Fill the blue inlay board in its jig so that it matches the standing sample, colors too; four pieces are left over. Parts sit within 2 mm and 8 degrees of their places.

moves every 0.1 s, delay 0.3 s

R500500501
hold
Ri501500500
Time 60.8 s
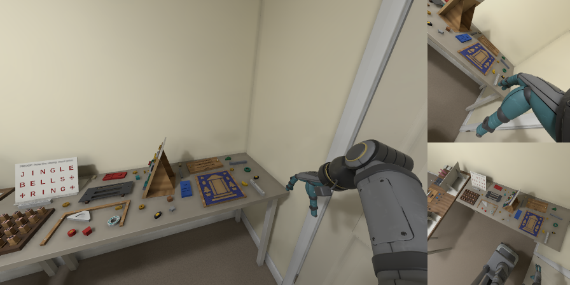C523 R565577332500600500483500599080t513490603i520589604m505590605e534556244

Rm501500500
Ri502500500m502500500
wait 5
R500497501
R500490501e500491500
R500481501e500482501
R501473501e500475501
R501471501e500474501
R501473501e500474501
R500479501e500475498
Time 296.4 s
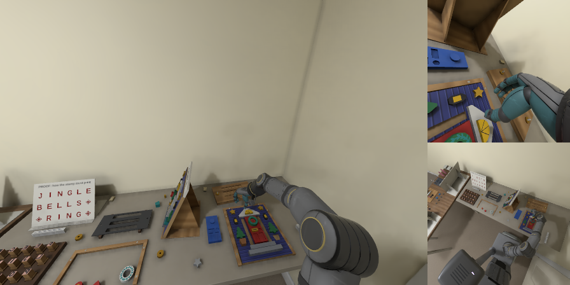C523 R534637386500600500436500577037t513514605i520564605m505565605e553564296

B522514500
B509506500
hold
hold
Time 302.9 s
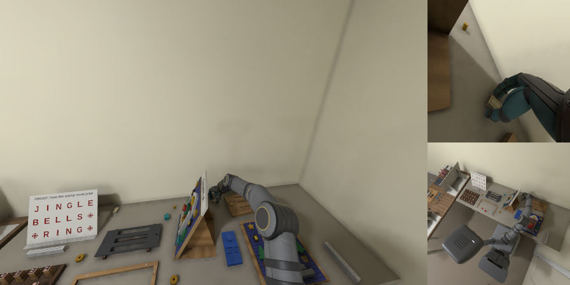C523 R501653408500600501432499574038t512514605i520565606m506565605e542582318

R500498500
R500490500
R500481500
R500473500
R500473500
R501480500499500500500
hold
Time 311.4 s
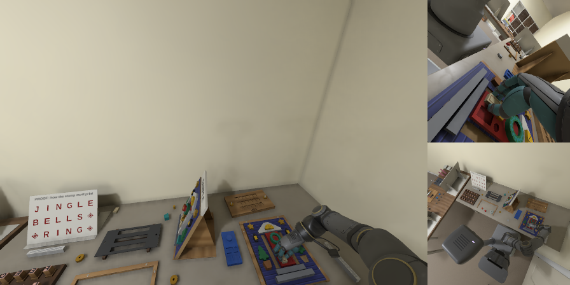C523 R566649333492600502401492489013t513526604i521552605m506553605e573566274

R500500500500500499500
Rt502512496i498493498
hold
R500500501t501509497i499495498m500495498
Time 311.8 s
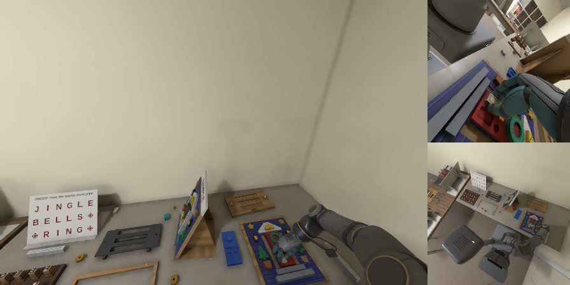C523 R565649333499600503401499489013t513526604i521552605m505552605e569564274

Rt500503499i500498499m500498499
Rt500499500i501501500m500501500
Rt500499500i500502500m500502500
Rt500498500i500502500m500502500
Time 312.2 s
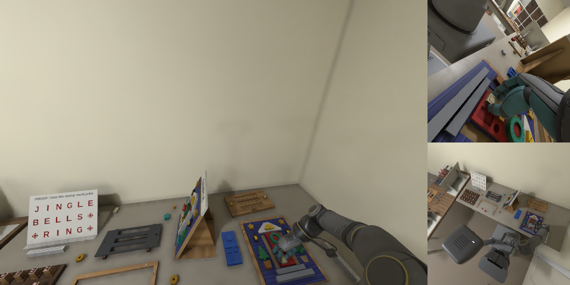C523 R565649333499600503401500489014t513526604i520552605m505552605e569564274

Rt500498500i500503500m500502500
Rt500496500i500504500m500503500
Rt500497500m500502500
Ri500503500
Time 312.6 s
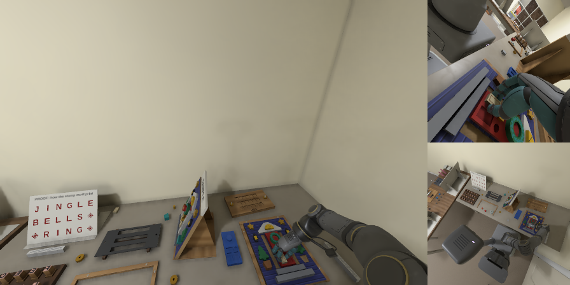C523 R565649333499600503401500489018t513524604i520554605m505555605e569564274

Rm500501500
hold
hold
R500497500
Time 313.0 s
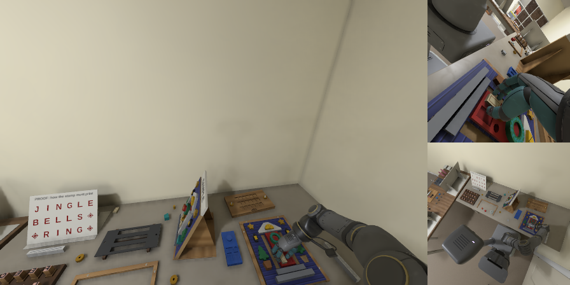C523 R565649333499600503401500489024t513521604i520558605m505557605e569564274

R500486500e496497495
R500476500e489493495
R500478501e482490501
Re477489510
R499496501e476491515
Re477493515
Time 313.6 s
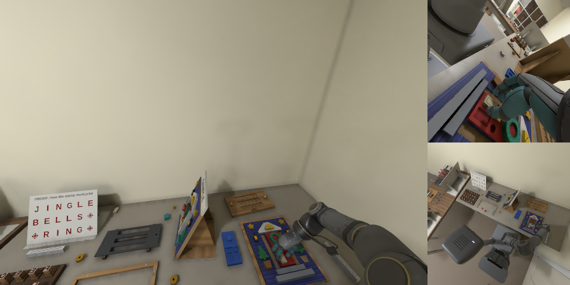C523 R565644333499600503401500489025t513521604i520559605m505558605e566561273

Re479495514
Re482496513
Re484497512
Re485498512
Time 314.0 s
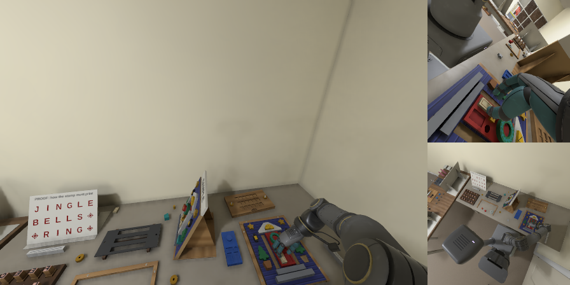C523 R565642333499600503401500489025t513521604i520559605m505558605e558559278

Re486499511
Re486499511
Re487500511
Re487500511
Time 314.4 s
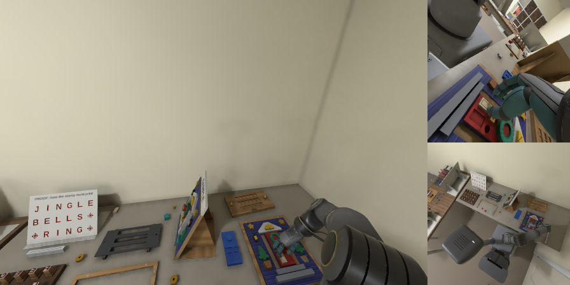C523 R565642333499600503401499489025t513521604i520559605m505558605e552558282

Re487501511
Re487501511
Re487502512
Re486502512
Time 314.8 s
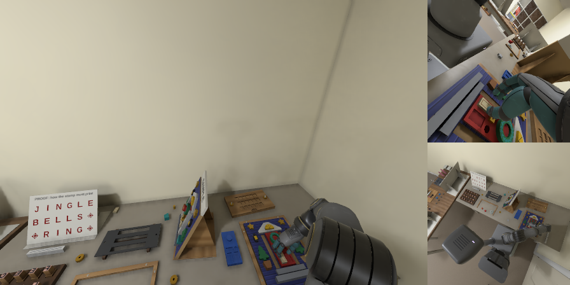C523 R565642333499600503401499489025t513521604i520559605m505558605e548558285

R497494500t500496500i500503500m500504500e485500506
R489481498
R476467494
R460457490
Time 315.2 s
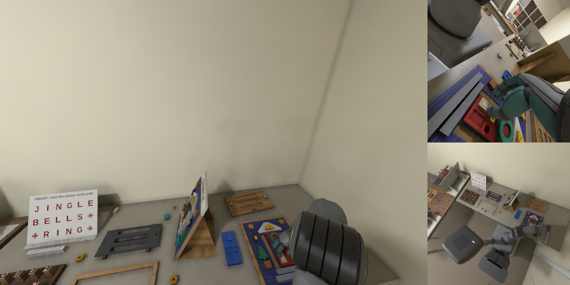C523 R565642333499600503401500489025t513521604i520559605m505558605e543558289

R450457488
R450466488
R454474489
R458480490499500501500
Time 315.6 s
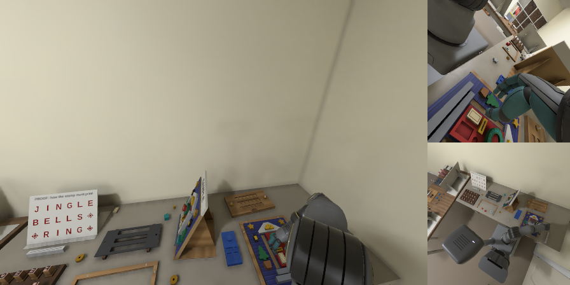C523 R556631331500600503401500489032t513517604i520561605m506561605e539554275

R453484489
R440490486
R427496483
R420499481
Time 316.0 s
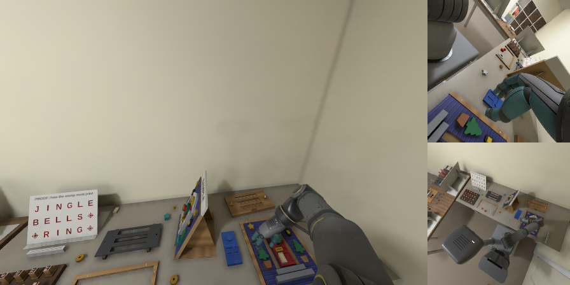C523 R540622327500600503401500489032t513517604i520561605m506561605e539553260

R418500481499501500500
R418500481499503501500
R418500481499506501500
R418499480500509501500
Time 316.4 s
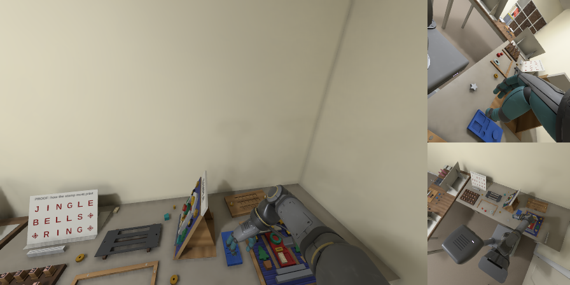C523 R515620321500600502401500489032t513517604i520561605m506562605e540555249

R418499480500511501500
R417499481500512501500
R417500481500512502500
R417500481500512502500
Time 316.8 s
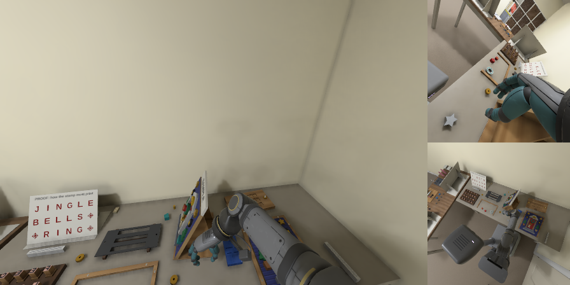C523 R487620314501600501400501496032t513517604i520561605m506562605e541556247

R417502481500512502500
R417508481500512501500
R418517482500511501500
R420528482499511502500
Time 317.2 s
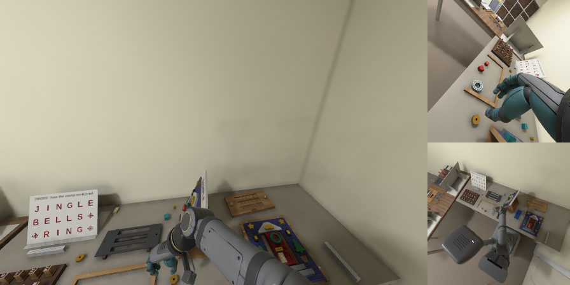C523 R462620308501600501400501509032t513517604i520561605m506562605e538554251

R423535482499510503500
R427539483499510504500e445520548
R435539484500508503500
R451536488501507502500
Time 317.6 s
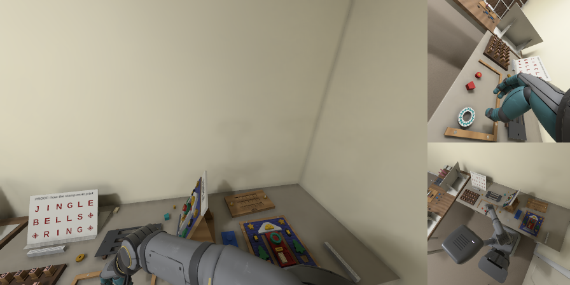C523 R431627301503600500403503524032t513517604i520561605m505562605e523554274

R467528493
R483517498
hold
hold
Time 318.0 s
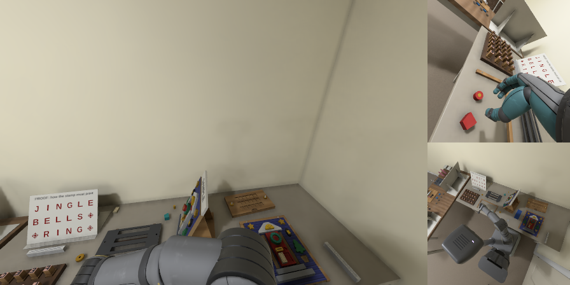C523 R410640295501600499406501533032t513517604i520561605m506562605e506562281

R501500501
hold
hold
hold
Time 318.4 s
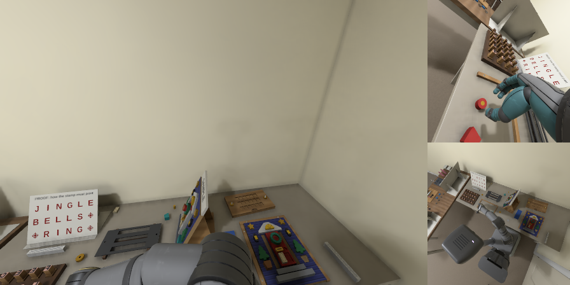C523 R407643294500600500406500534032t513517604i520561605m505562605e504563281

R501499501
R501499502
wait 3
R499507497500501500500
R497515495
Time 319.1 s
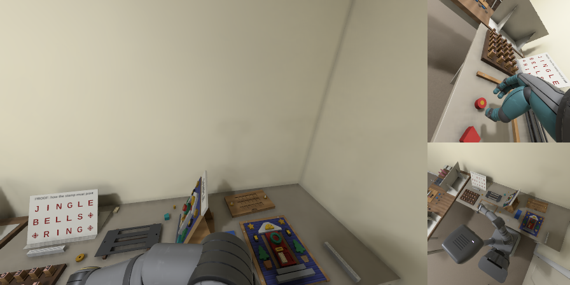C523 R407643295500600500406500534032t513517604i520561605m506562605e504563281

R497521495
R499521498
R501517500
R501513500t500503500i500497500m500498500
R501508500t500505500i500495500m500496500
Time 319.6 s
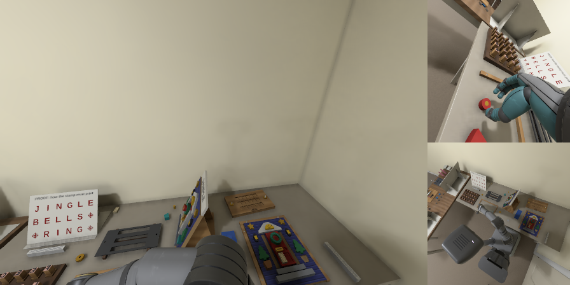C523 R406647293500600500406500535032t513517604i520561605m506562605e501564280

R501504500
Rt500504500i500495500m500496500
Rt500504500i500495500m500496500
Rm500496500
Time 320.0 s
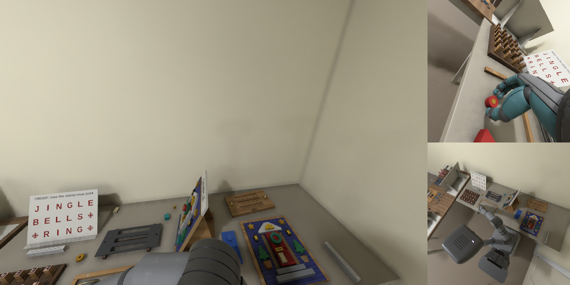C523 R406652293500600500406500535026t513520604i520558605m505559605e499565280

Rt500499500i500499500m500501500
Rt500507498i499497499m500498499
Rt501514496i499494498m500495498
Rt502519494i498492497m499492497
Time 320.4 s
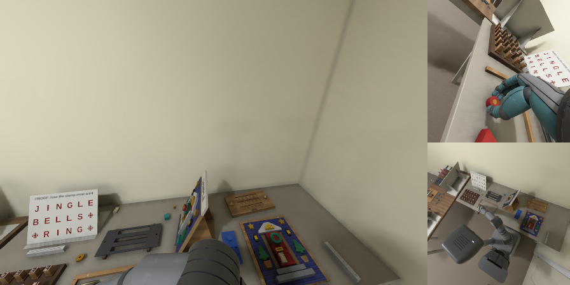C523 R406652293500600500406500535020t513522605i521554606m505555605e499565280

R500497501t502517495
R500486501i498491497m499491497
R500473501m500491497
R501460500
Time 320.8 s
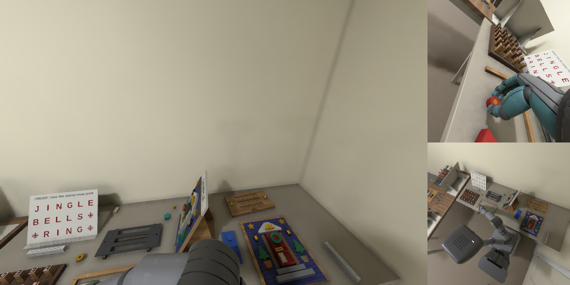C523 R406652293500600500406500535017t513525604i520553605m505555605e499565280

R501457500
R501468500
hold
R501495501
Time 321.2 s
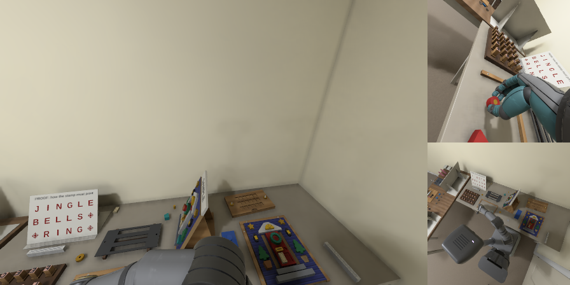C523 R406643293500600501406500535016t513525604i520553605m505555605e503563280

R501499501499500500500
R501499501
hold
Rt500517494m500492497 B499501500
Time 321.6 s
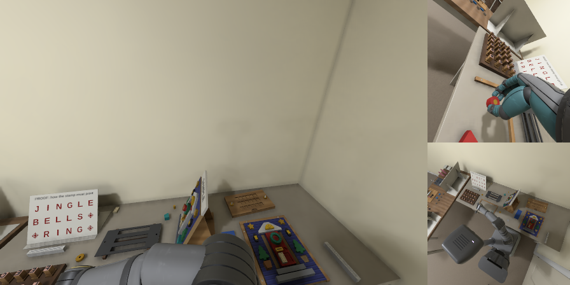C523 R406637293500600500406500535016t513525604i519553605m505555605e505562280

B492506500
B480514500
B468523500
B463527500
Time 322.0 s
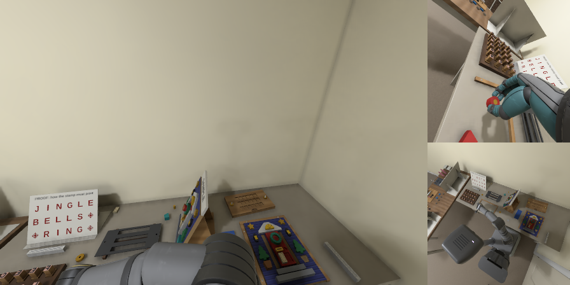C523 R406637293500600500406500535016t513525604i519553605m505555605e505562280

B466525500
B476517500
hold
hold
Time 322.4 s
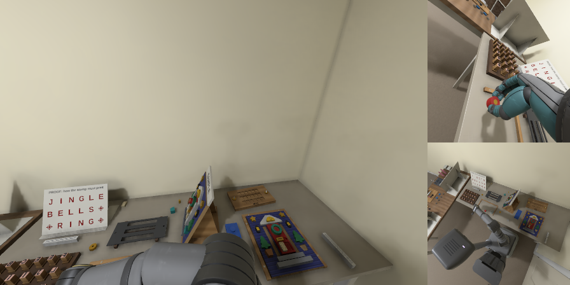C523 R406637293500600500406500535016t512525604i519553605m505555605e504562279

hold
hold
hold
hold
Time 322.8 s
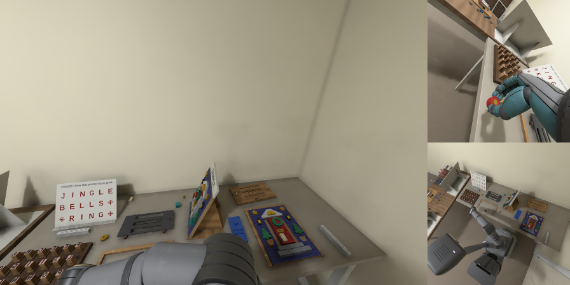C523 R406637293500600500406500535016t512525604i519553605m505555605e505562280

R509499504500504500500
R519499509500508500500
R535499516501515501500
R549499523501521501500
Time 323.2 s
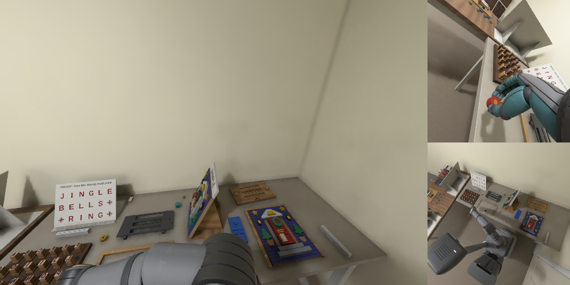C523 R406637293500600500406500535016t512525604i519553605m505555605e505562280

R564499528502528501500
R573499533502532500500
R579500535502535500500
R580500537502536500500
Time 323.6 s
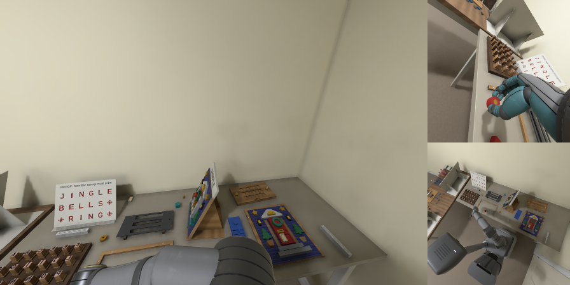C523 R416637298499600501413499548016t512525604i519553605m505555605e511558276

R581500537502536500500
R581499537502536499500
R581500537502536498500
R580500537502536498500
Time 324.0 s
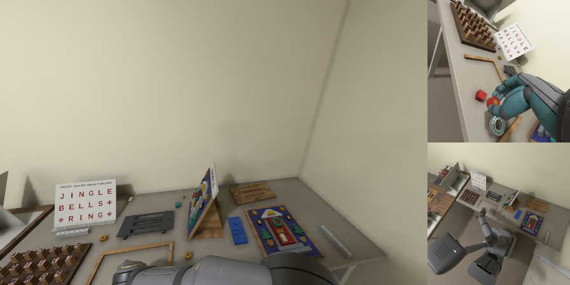C523 R441637309499600503438497578016t512525604i519553605m505555605e526553267

R580500536502536498500
R580499536502536498500
R581500536502536498500
R580500537502535498500
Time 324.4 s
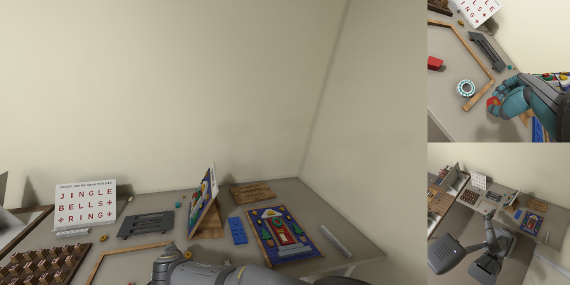C523 R472637323501600505481495598016t512525604i519553605m505555605e539553260

R581500537502528497500
R581499537502519497500t502516495i499492498
R581499537502510497500
R581500537
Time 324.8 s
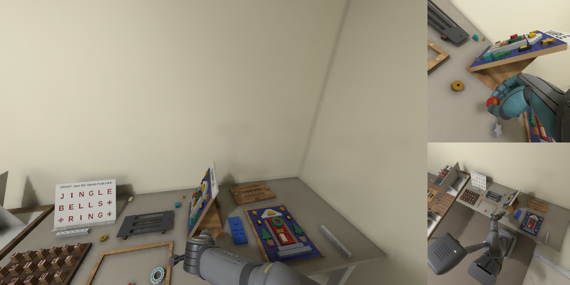C523 R500638336505600506523493597016t512525604i519553605m505555605e541554257

R581500537502501497500
R581500537
R581500536502500497500
R580499536
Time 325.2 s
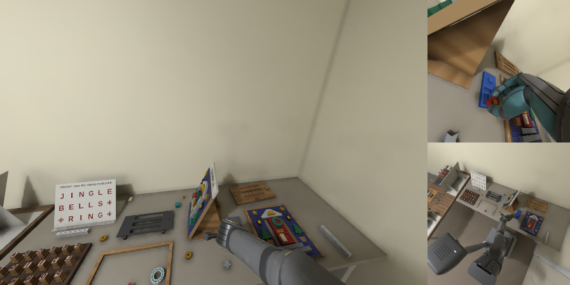C523 R527638348507600506535491593016t513525604i520553605m505555605e541554257

R572499532502500497500
R562499528
R551498523
R541498520502500498500
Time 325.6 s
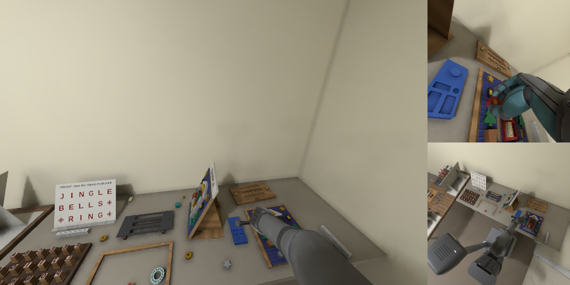C523 R551638359509599508534490593016t513525604i520553605m505555605e539553263

R531498515
R521499510
R511503505
R505508503500500499500
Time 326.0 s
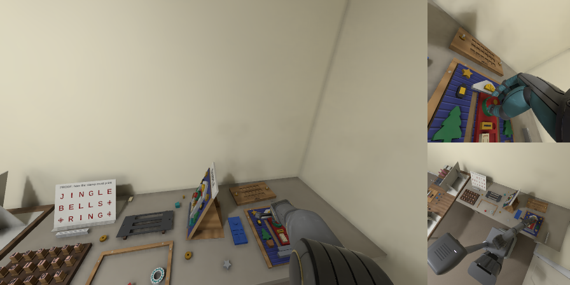C523 R570638367511599509534488593016t513525604i520553605m505555605e537554274

R502512501
R500512501
R500508500
R500504500
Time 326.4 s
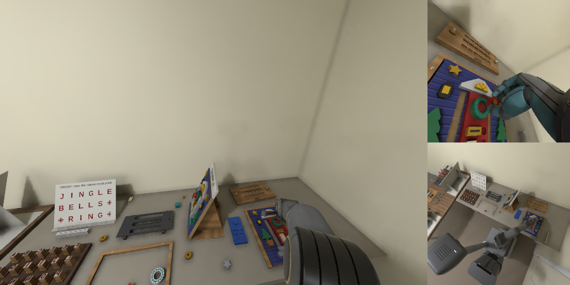C523 R575639370512599510534487593016t513525604i520553605m505555605e537555279

hold
hold
hold
hold
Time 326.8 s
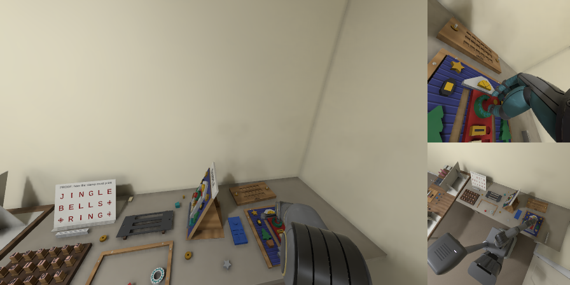C523 R575642370513599510534487593016t513525604i520553605m505555605e537555280

hold
R500500500
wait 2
R499503500
R498505501501500501500
R499507501
R499506501
R499504499
R498502499499500501500
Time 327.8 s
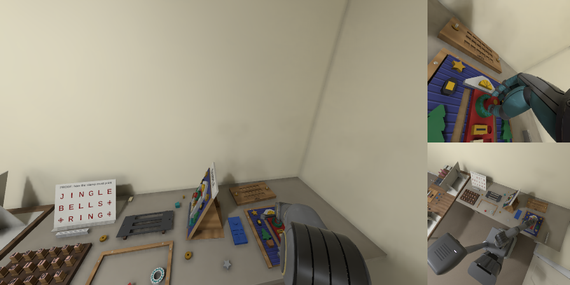C523 R575643369512599510534486593016t513525604i520553605m505555605e537555281

R499501499497500504500
R501502501495500507500
R503503502494500509500
R503503503494500509500
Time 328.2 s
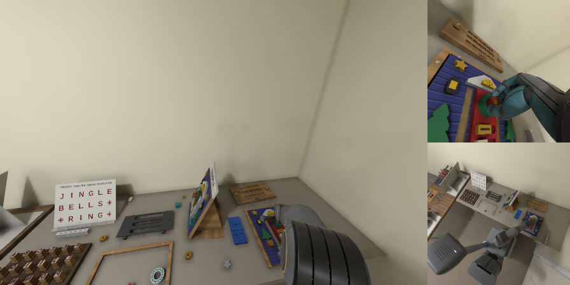C523 R574644369511599510534486593016t513525604i520553605m505555605e537555281

hold
R501501501
hold
hold
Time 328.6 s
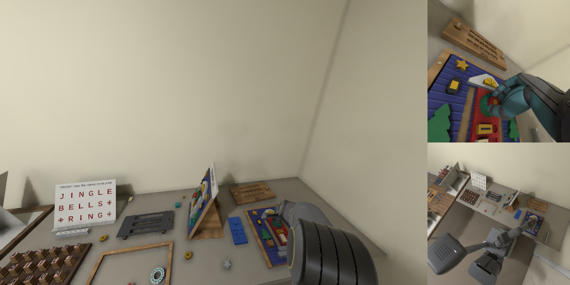C523 R575645369501600503535496594016t513525604i520553605m505555605e541556283

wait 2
Rt502512496i500494498m499493497
Rt500504499i500498499m500498499
Rt500499500i500501500m500501500
Rt500499500i499502500
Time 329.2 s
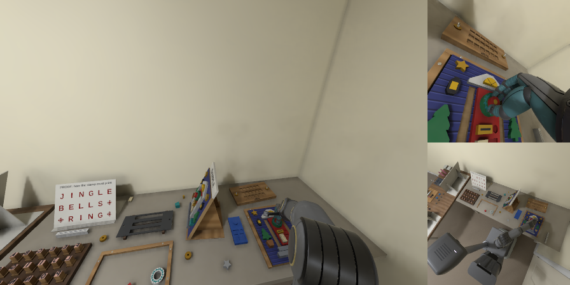C523 R575645370500600503535497594016t513525604i520553605m505555605e542556283

Rt500498500i499502500m500502500
Rt500498500i500502500m500502500
Rt500496500i500505500m500505500
Rt500496500m500504500
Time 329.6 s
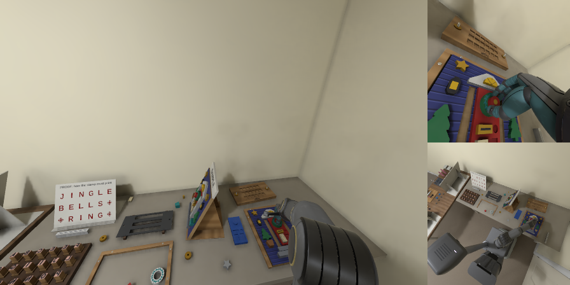C523 R575646369500600503535498594021t513522604i520555605m505557605e542556283

Ri500504500m500502500
hold
hold
hold
R500497501
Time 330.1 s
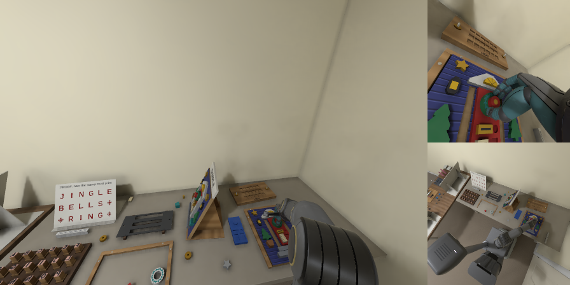C523 R575646369500600503535497594029t513519604i520561605m505561605e542556283

R500486501
R500475501
R501477500
Re492498497
hold
Re491501504
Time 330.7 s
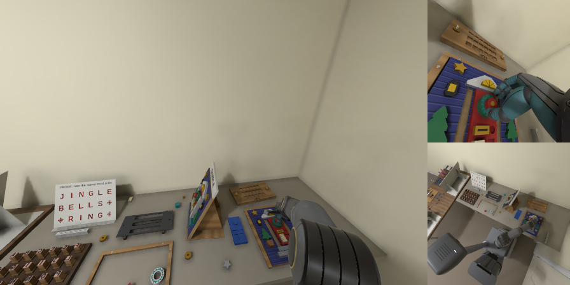C523 R575640370500600503535497594030t513518604i520561605m505561605e540555280

hold
Re490501504
R500500500
R495491499i500499500
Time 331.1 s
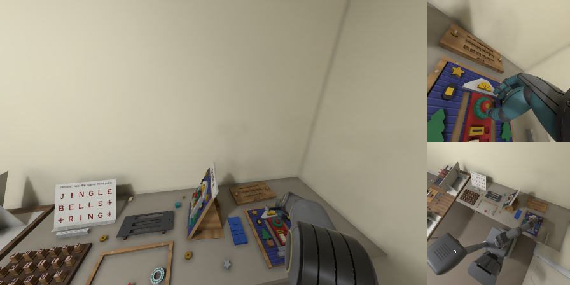C523 R575639370500600503535497594030t513518604i520561605m505561605e538555281

R488478495
R475465489500499501500
R462458482499498501500
R451460476
